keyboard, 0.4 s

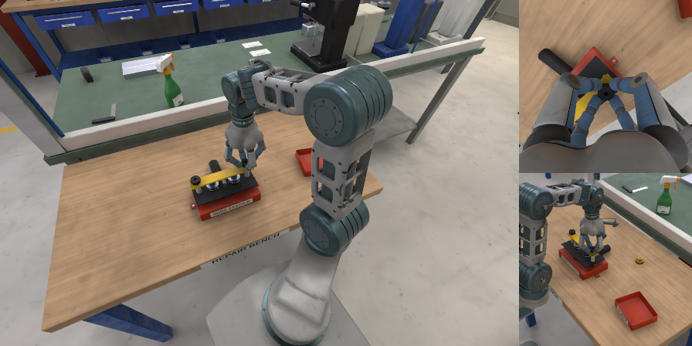R -44 547 512, 0 100 1, 41 0 -91, 25, tips 0 -21 157, 22 0 157, 0 23 157, -22 0 157. Base. Camera 690, 0 76 65, 100 0 0

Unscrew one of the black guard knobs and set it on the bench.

> f1 e34 z20 thumb 0 -11 1 index 10 0 0 middle 0 9 0 ring -10 0 0
